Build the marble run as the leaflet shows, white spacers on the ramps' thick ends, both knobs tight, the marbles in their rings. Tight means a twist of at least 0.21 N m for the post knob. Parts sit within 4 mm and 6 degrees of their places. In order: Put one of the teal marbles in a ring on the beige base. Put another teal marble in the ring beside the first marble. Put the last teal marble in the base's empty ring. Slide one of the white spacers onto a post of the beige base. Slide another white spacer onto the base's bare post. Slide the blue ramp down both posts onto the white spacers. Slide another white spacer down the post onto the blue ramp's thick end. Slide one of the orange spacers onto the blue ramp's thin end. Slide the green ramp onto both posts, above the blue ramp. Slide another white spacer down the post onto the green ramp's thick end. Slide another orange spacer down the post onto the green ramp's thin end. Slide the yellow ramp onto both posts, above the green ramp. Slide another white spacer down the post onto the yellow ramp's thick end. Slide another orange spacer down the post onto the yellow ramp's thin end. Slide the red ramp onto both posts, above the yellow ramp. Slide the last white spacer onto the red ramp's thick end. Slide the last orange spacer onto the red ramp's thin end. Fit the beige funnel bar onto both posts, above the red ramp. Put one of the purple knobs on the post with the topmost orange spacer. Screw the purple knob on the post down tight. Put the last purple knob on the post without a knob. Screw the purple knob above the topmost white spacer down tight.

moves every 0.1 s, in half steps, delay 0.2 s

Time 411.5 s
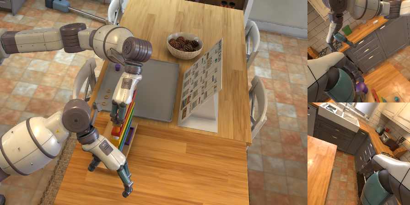C541 R495767456500600500585500447119t521486652i530630654m506630655e378772441 L499762524500600499518501598016t522463652i535422655m508432653e444753630

L502502506502522499500e487482475
L502502506502526499500e485478461
L502502506502526499500
L502500506502528499500t500472490i496523492m500508497
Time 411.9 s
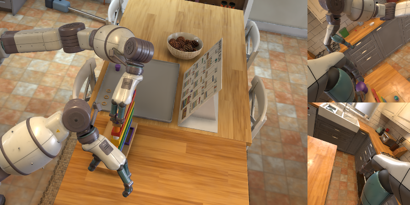C541 R495767456500600500585500447119t521486652i530630654m506630655e378772441 L499762524500600499527501596015t522462652i535421655m508432653e442750626

L502500508502526499500
L500502508504516499500
L500502508
hold
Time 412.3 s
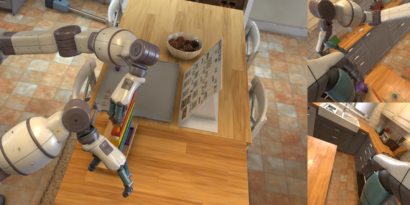C541 R495767456500600500585500447119t521486652i530630654m506630655e379772441 L499762524500600498544502590015t522462652i535421655m509431654e439750617

hold
L501500502500500500500
hold
hold
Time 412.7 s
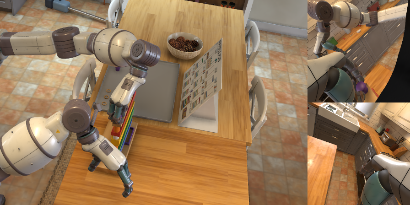C541 R495767456500600500585500447119t521486652i530630654m506630655e379772441 L499762524500600499545501590015t522462652i535421655m509431654e439750616

hold
L500500500500500500500
hold
hold
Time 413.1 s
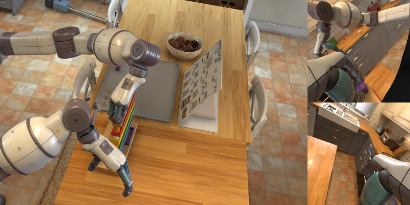C541 R495767456500600500585500447119t521486652i530630654m506630655e379772441 L499762524500600498544502590015t522462652i536421655m509432654e439750616

Lt501472490i495523491m499507497
hold
Lt500485496i497512496m500504498
Lt501500500i501500500m501500500
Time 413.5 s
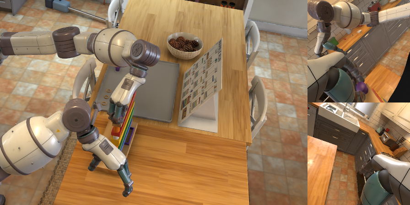C541 R495767456500600500585500447119t521486652i530630654m506630655e379772441 L499762524500600498544502590015t522462652i535422655m509432654e439750616

Lt500501500i501500500m500499500
Li500499500m500499500
Lt499500500m500499500
Li499499500m500498500
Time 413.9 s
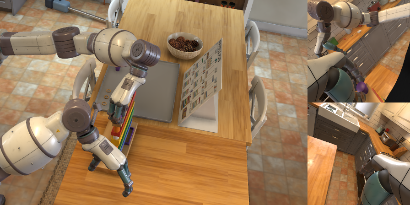C541 R495767456500600500585500447119t521486652i530630654m506630655e379772441 L499762524500600498544502590019t522465653i536420655m509431654e439750616

Lt500504500i500496500m500494500
Lt500509500i499493499m500485500
Lt500509500i499493499m500481500
Lt500505500i499497499m500488500
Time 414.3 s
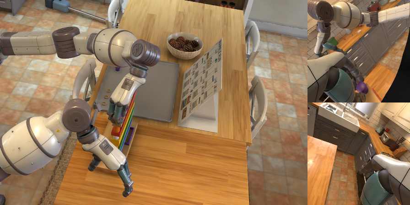C541 R495767456500600500585500447119t521486652i530630654m506630655e379772441 L499762524500600498544502590025t521467653i536417655m509426654e439750616

Lt500500501i499500500m500496500
Lt500498500m500501500
hold
hold
hold
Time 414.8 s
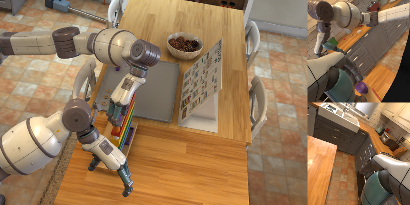C541 R495767456500600500585500447119t521486652i530630654m506630655e379772441 L499762524500600498544502590039t521472653i534413655m509413654e439750616

hold
L501478504504502499500
L502456508
L497448505
L497464503e449472423
L496484501e466482445
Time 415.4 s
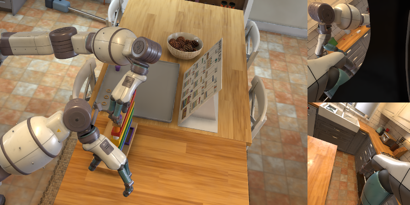C541 R495767456500600500585500447119t521486652i530630654m506630655e379772441 L499757525500600499545501589039t521472653i534413655m509413654e433745607

Le483492478
hold
hold
hold
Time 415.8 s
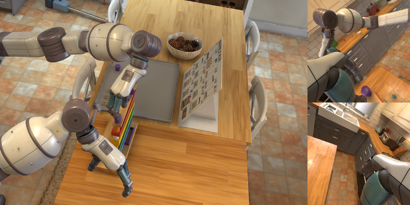C541 R495767456500600500585500447119t521486652i530630654m506630655e379772441 L498753525500600500545500589039t521472653i534413655m509413654e429743600

hold
L500500500t500504501i499494501m500505498
Lt500517503i496480503m498520484e498502494
Lt500531501i493469501m498530463
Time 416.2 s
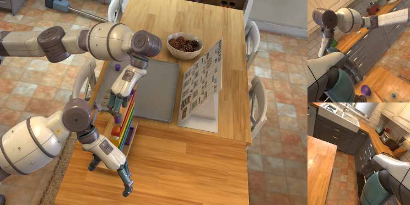C541 R495767456500600500585500447119t521486652i530630654m506630655e379772441 L498753525500600500545500589039t521472653i534413655m509413654e429743600

Lt500534498i493471498m500526453
Lt500525496i493479495m501511464
Li494489496m501502478
hold
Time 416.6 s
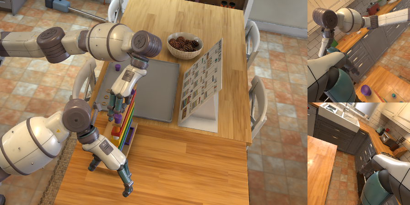C541 R495767456500600500585500447119t521486652i530630654m506630655e379772441 L499753525500600500545500589074t521506654i526378656m508446609e429743599

Lm500500495
hold
hold
hold
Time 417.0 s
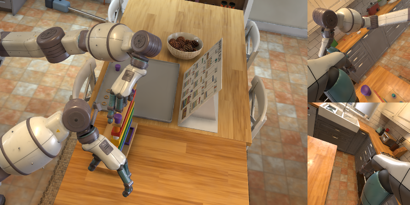C541 R495767456500600500585500447119t521486652i530630654m506630655e379772441 L499753525500600500545500589085t521514652i521370652m508446593e429743599

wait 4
Lt500497501i500503501e505498509
L496500499500496500500t500491501i500511502
L486500502500494500500t500488501i500514502
L480500510500494500500t500488501i500514501
L477500509498494501500t500489500i500511500
L478498502498494501500t500489500i500510500
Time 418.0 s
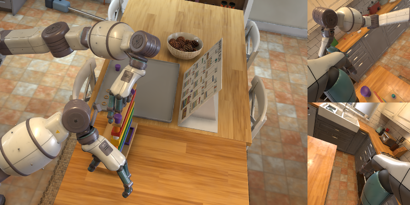C541 R495767456500600500585500447119t521486652i530630654m506630655e379772441 L497754525501600501543499590068t521503653i521383654m508446593e434740615

L480498502498494501500t500489500i500510500
L466500506498490501500t500489500i500511500
L445500512498482501500t500489500i500511500
L428500517499476502500t500490500i500511500e518494613
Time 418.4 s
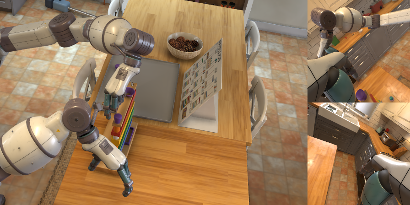C541 R495767456500600500585500447119t521486652i530630654m506630655e379772441 L492753526501600501539499592048t521489653i521397655m508446593e437738628

L415500524499472502500t500490500i500505500e515502618
L409504532496468501500t500492500i500505500
L432514555498464501500t501497499i501507499m500500499
L464526579498462501500t500502500i500501500m500499500
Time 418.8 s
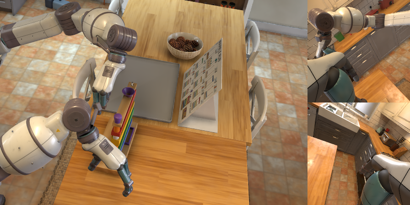C541 R495767456500600500585500447119t521486652i530630654m506630655e379772441 L477754530500600501522499598029t521477653i522408655m508446593e439736652

L495536599499462502500t500499500i500500501e495520628
L510540607497464503500t500492499i501507499m500500499e490524626
L516544608499466502500t500500501i500501500m500500501e486528618
L515540604501466502500t500501500m500500501e482530611
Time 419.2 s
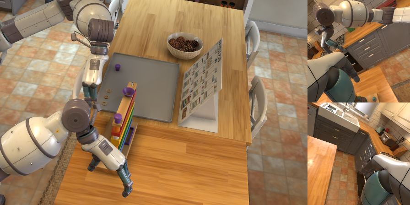C541 R495767456500600500585500447119t521486652i530630654m506630655e379772441 L471759546501600500495500600027t522475653i522410655m508446593e437737678

L513540602501464502500m500500501e478530604
L513540604500464500500e467520603
L514540606502464499500e464520598
L514540606500464500500e468536592
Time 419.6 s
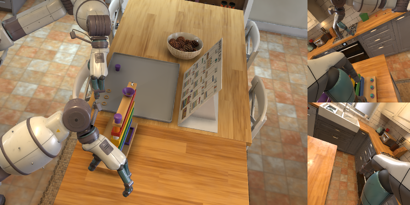C541 R495767456500600500585500447119t521486652i530630654m506630655e379772441 L474768568500600499470500595025t521474653i522411655m508446593e432742701

L514542606501466502500
L516542606500466500500
L513540604502464499500e450516579
L513540604502464499500e452522572
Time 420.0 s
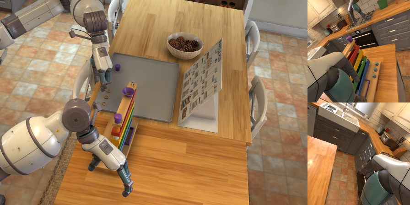C541 R495767456500600500585500447119t521486652i530630654m506630655e379772441 L477777590500600499447501585025t522474653i522411655m508446593e424749720

L513540604502464501500e460544570
L514542606502464501500e457546568
L516542606502466499500e452536564
L513540604502466499500e447528561
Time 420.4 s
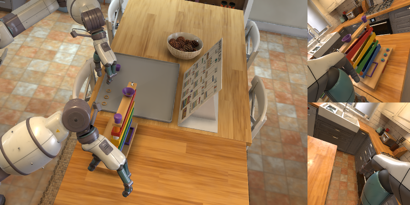C541 R495767456500600500585500447119t521486652i530630654m506630655e378772441 L479785611500600499427500568025t522474653i522411655m508446593e415757735

L513540602500464500500e446528557
L513542604500464500500e446526551
L513542604502464501500e447526548
L514542606502464501500e448526544
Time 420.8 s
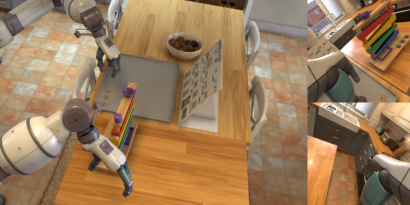C541 R495767456500600500585500447119t521486652i530630654m506630655e379772441 L483795636500600499411501545025t522474653i522411655m508446593e403763747

L513542604502464499500e448528542
L513542604502464499500e450528537
L515540604502464499500e452528535
L516540606502464499500e454526530
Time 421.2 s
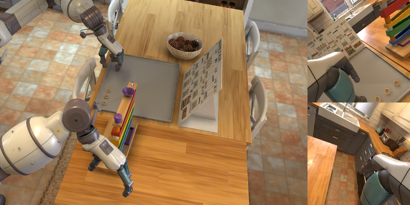C541 R495767456500600500585500447119t521486652i530630654m506630655e379772441 L485803658500600499402500520025t522474653i522411655m508446593e392769756

L514542606502466499500
L513540604502466499500
L514538598502466499500
L513534588502468499500
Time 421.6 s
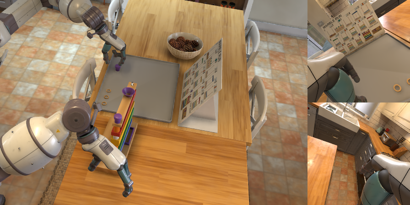C541 R495767456500600500585500447119t521486652i530630654m506630655e379772441 L488812679500600499400500495025t522474653i522411655m508446593e383775762

L510528570502476499500e476510511
L506520550502484499500
L506510527502490499500
hold
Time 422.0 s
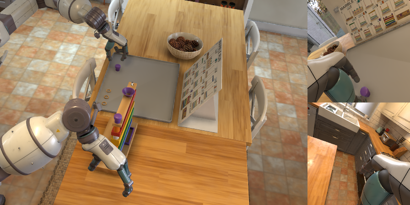C541 R495767456500600500585500447119t521486652i530630654m506630655e379772441 L490817694500600499402500479025t522474653i522411655m508446593e377778765

hold
L499498498
hold
hold
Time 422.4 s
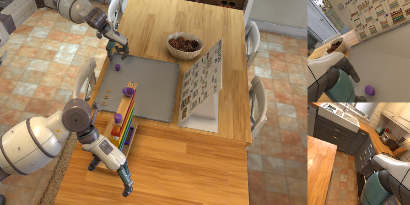C541 R495767456500600500585500447119t521486652i530630654m506630655e379772441 L491818696500600500403500476025t522474653i522411655m508446593e377778765

hold
L505518495
L507536490
L509546489
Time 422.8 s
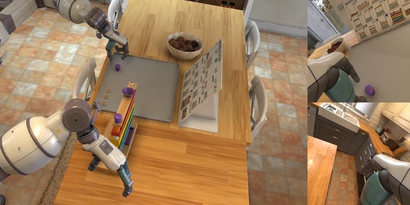C541 R495767456500600500585500447119t521486652i530630654m506630655e379772441 L491820695500600500403500476025t522474653i522411655m508446593e377778765

L508542491
L503534497
L499526498
L498514501
